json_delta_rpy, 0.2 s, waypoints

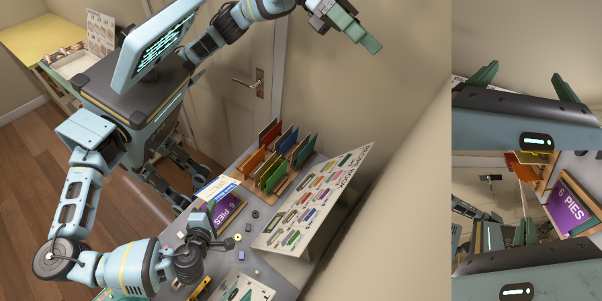R 458 -231 152, -24 90 -36, 28 -30 -91, 1. L 734 3 587, 77 -54 -34, -32 -78 54, 110. Base. Camera 711 -472 811, -36 53 -77, 89 44 -12

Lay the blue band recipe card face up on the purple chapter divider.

{"right": {"position": {"x": 1.6, "y": -12.5, "z": -23.7}, "rotation": {"roll": 1.3, "pitch": 8.9, "yaw": -0.9}, "grip": 0.00}, "left": {"position": {"x": 0.5, "y": 0.0, "z": -0.4}}, "base": {"forward": -0.1, "left": 0.1, "turn_left": 0.0}}
